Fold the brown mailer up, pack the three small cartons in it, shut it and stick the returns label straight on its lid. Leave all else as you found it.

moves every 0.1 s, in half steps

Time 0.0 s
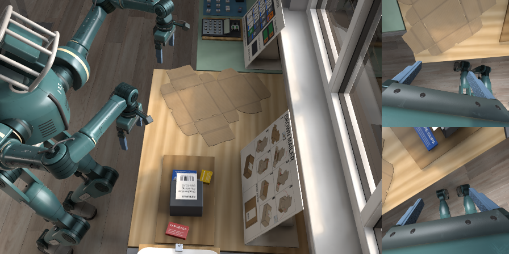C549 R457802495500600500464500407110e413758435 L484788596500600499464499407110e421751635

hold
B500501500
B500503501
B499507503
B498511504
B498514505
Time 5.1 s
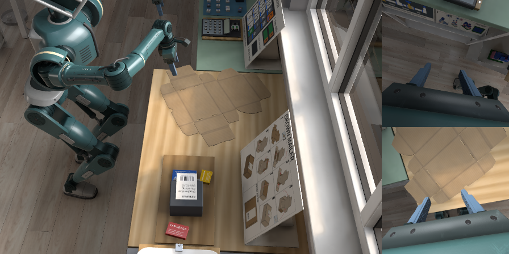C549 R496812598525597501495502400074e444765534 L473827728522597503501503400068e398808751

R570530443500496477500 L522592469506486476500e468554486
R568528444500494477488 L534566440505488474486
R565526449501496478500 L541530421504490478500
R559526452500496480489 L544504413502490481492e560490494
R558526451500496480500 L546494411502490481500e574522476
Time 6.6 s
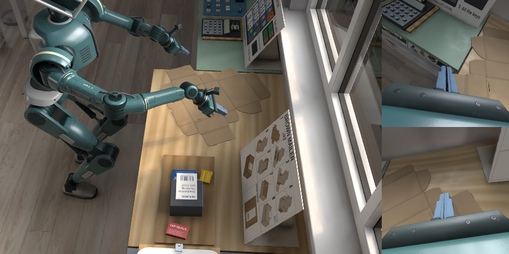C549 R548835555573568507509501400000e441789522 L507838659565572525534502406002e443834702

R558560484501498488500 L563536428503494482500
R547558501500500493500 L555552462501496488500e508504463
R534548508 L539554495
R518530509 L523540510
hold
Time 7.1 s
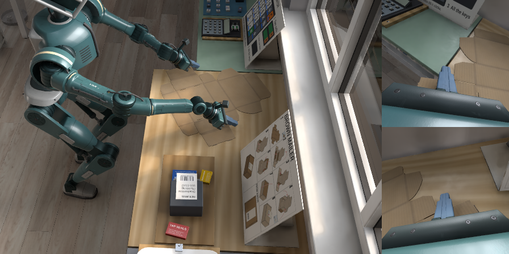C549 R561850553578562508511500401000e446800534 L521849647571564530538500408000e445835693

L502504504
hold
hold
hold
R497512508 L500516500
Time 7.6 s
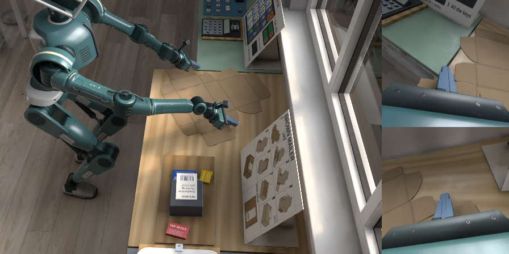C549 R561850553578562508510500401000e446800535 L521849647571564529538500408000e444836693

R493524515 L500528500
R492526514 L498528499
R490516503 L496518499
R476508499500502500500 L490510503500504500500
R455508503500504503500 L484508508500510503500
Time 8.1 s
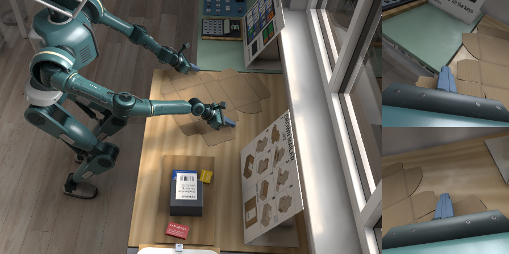C549 R558854555578562508510500400000e445801532 L521854647572563528537499407000e442838694

R431508508500506503500 L476508514502514504500
R414508510500506503500 L471508521502516504500
R407508509500506503500e458492433 L472508524500518503500
R406508511500508503500e460498444 L473506522500520503500
R406508511499508504500 L473506522500518503500
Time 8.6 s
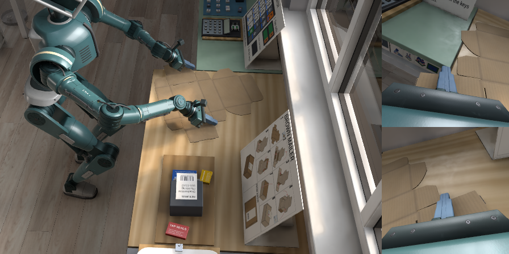C549 R539853557579562504505500400000e435798515 L515854651575563518524499403000e436838706

R406506511499508504500 L473504519500518503500
R407506509500508503500 L474502520500520503500
R409506510502508504500 L475500519502520501500
R407506509500508503500 L475500519500518500500
R407506509500508503500 L475500519499518502500
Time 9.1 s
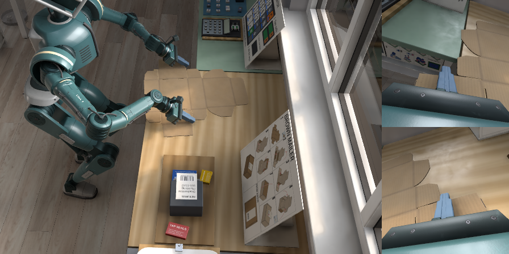C549 R512854560578562497496500400000e425800505 L507855657577564503504500400000e429835720

R407506509499508504500 L474500520500518500500
R413506508499508504500 L475500519500518500500
R435506506 L482502514500514500500
R463500502502504504500 L491496508500508500500e493482520
R492476501504506508500 L498474499e511482509
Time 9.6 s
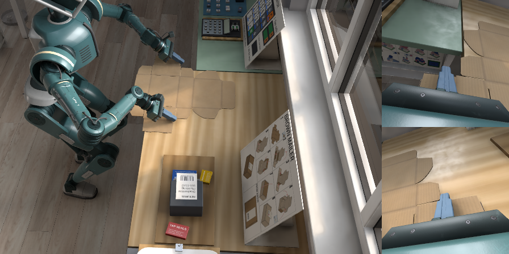C549 R494854562577564493490501400000e419802501 L502854661577564492490500400000e422830730

R512454497512510514500 L499452489500500500516
R523458493531524529500 L472456464499502502500
R525480487550538543500 L443476436500504503529
R525494491559542551500 L429492425502504501500
R522498494563542553500 L427498424502504501525
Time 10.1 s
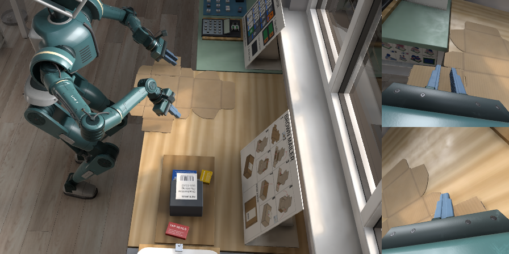C549 R499846560554584502461526412000e422796502 L491846650576565491488500401028e428833723

R520500497563544553500 L426502423500504503500
R518502496561544552500 L426502423499504502521e518536431
R520502497560544554500 L425502424499504502500
R522498497561544552500 L425502424502506501520
R524496498561544552500 L426504423500506503500
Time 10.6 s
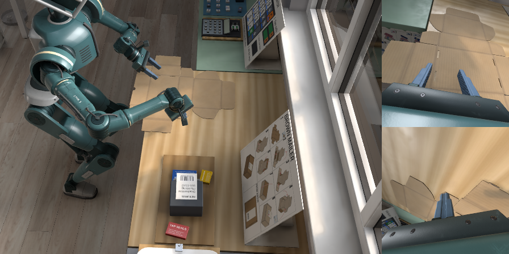C549 R505846559518590540416535458000e427799507 L471847629574566488483500401067e432843704

R525494497561544552500 L426504423499504502518
R526498500561544552500 L429510422499504502500e501524407
R527506501556542548500 L437518424502504501500e479530413
R522522507540530533500 L461530439e465530440
R513534513522516517500 L482538461
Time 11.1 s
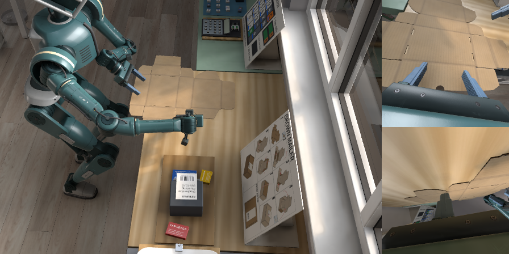C549 R511847560506563577400504505000e433807516 L454851609573567486480501402085e428852681

R505528509510508507500 L496536482
L500526493
L501516498499502502500
L500510500
hold
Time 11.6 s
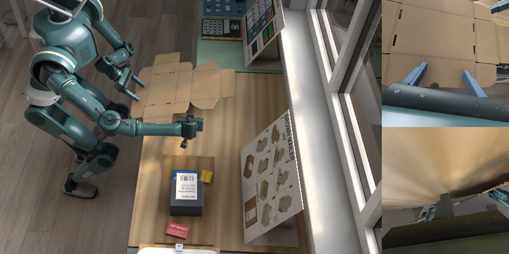C549 R512851561507560580400500508000e434809518 L453857607573567485480500402085e426853682

L500504500
hold
hold
R508508519513498500500
R514516541523496500500
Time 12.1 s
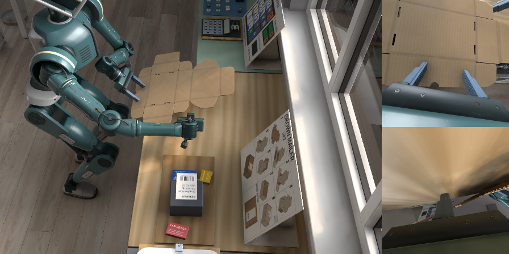C549 R513851562507557582400501508000e435810520 L453857607573567485480500402085e426853682

R510516569526496500500
R508506585521498499500
R506502578516498499500
R505498559513500500500 L500498500
R502500530 L499488502
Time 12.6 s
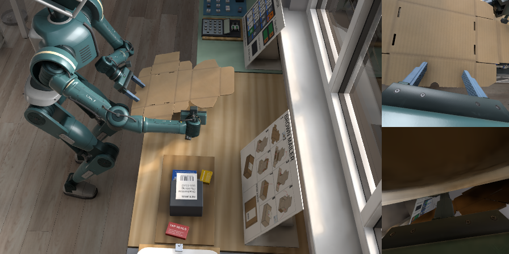C549 R515853581505542591400500506000e439816530 L453857607573567485480500402085e425853682

R500500510 L500474500
L517462498500500497500
L536458492498500493500
L554472489497500490500
L568488487497500488500e530482508
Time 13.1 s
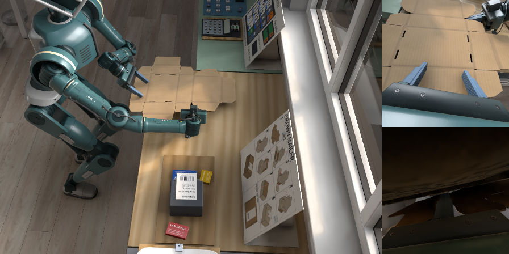C549 R515853582505541591400500506000e438816530 L460848605575564484479500402085e430851679

L574496486498502486500e529480515
R502498501 L571500487498502486500e522484514
L560516488499502489500e509490515
R500500500 L547532491499500492500e501498516
L526538495498500496500e493504515
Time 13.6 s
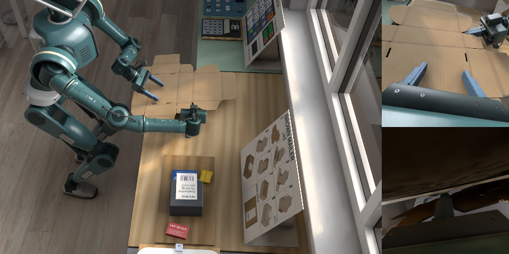C549 R515853582505541591400500506000e438816530 L477851602582555483479501402085e434847682

L508536499e490506513
L499530502
hold
hold
hold
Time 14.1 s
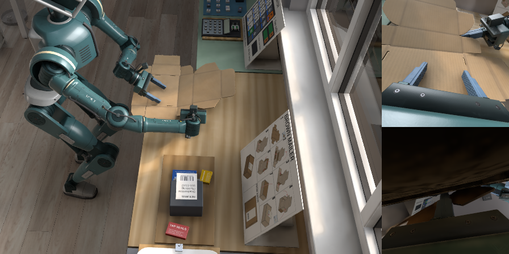C549 R515853582505541591400500506000e438816531 L479853602583552481479499402085e433848683

R509496512508500499500
R511492521516500499500
R505480519
R495466509
R488454503
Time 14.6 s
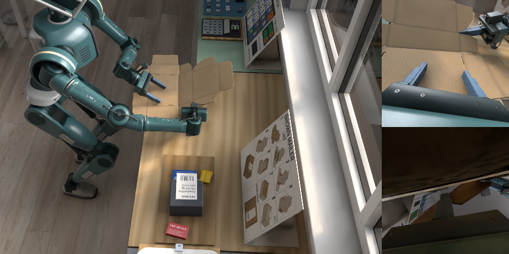C549 R516849585505535593400500506000e439817532 L479853601584552481479499402085e433848683

R479452501503498500500
R470452500503492500500
R462454501503484500500
R452468503502480501500
R445482508502480501500e488494476
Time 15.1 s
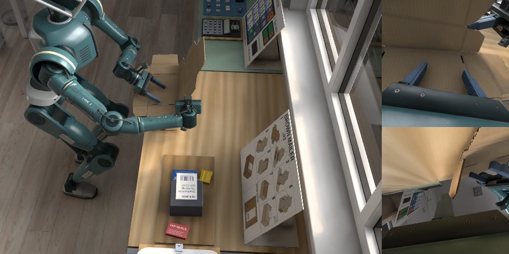C549 R508840585498535594400500498000e434815522 L479853602584551482479500402085e434848683

R443500512502476501500
R445508513500472500500
R449512511491472498500
R453514509484474498500
R459516504482482497500
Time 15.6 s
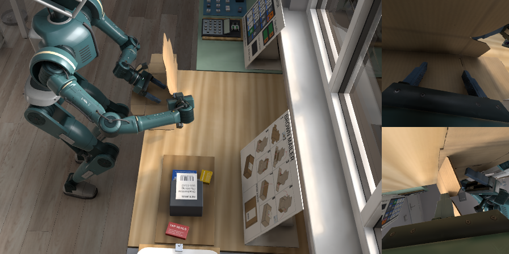C549 R493840587477541588403501474000e433814520 L479853602584552481479500402085e434848683

R468520503482488497500
R473522502486492499500
R480524500490494500500
R487522500
hold
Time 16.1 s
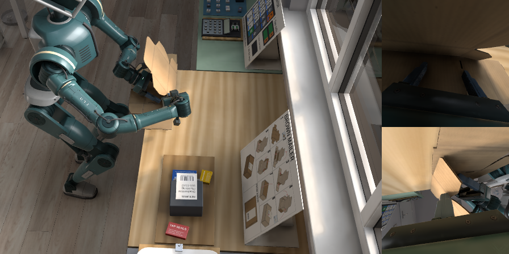C549 R487841588473549583405502468000e432813517 L479852602584551481479498402085e433848684

hold
hold
R507502510506504505500
R513494520515508507500
R502496517509504505500
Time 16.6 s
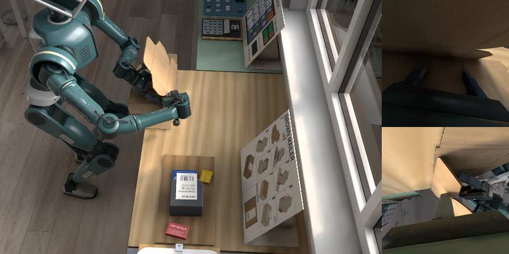C549 R488841589473546585405500470000e432814518 L479853602583552481479499402085e434848683

R488506509497498500500
R485510503493496500500
R489510501494498498500
hold
hold
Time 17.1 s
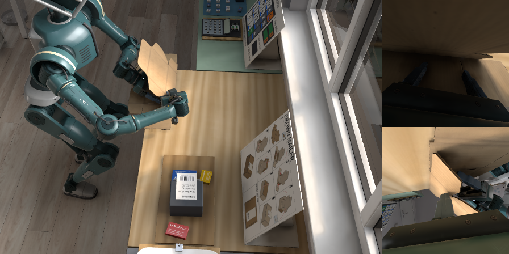C549 R486841591473547584405501469000e431814517 L479853602583552481479499402085e434848683

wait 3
R500504500
R508502499505502504500
R521498499511506506500
R534498498515514507500
R542502497518522506500
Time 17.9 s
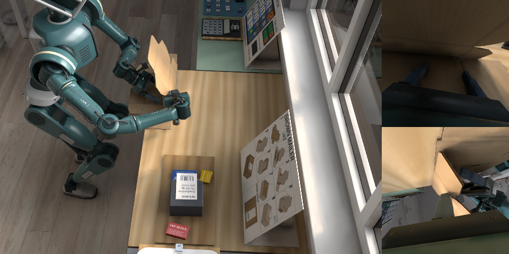C549 R489840591475541588404501473000e432815519 L479853602583552481479499402085e433848683

R552508497512528504500
R557516498504530501500
R557526498500528500500
R552536497500526500500 L498520503504500508497
R540534498500520500500 L498500509503498515500
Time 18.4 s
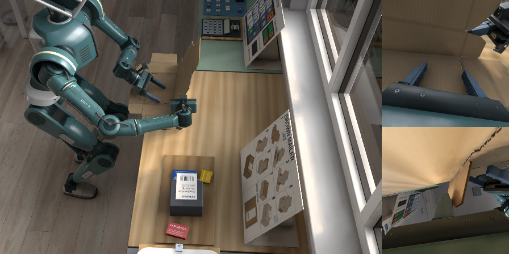C549 R504845591499534594400500499000e431819521 L479853602583552481479499402082e434848683

R526528495500514500528 L502482517505494526495
R524516476500514500500 L506478525505492539500
R528508454500516500540 L503490532507490553495
R532506442500518500540 L504502538508488559500e518486471
R530506445500518500540 L505508536508486559495e524480476
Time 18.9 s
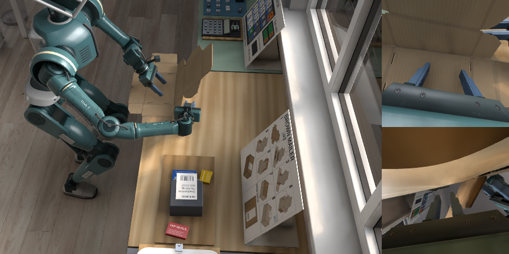C549 R511849582513534593401500514027e430820521 L480850609557581491487498401072e437845677

R523506457499514502539 L505514536507486556500e549452505
R515504471500510500500 L506518535507488553500e562434530
R508502486 L512528527505492536500e543448533
R502502497 L514534511502496517500e520474523
L508526503501498506500e507490513
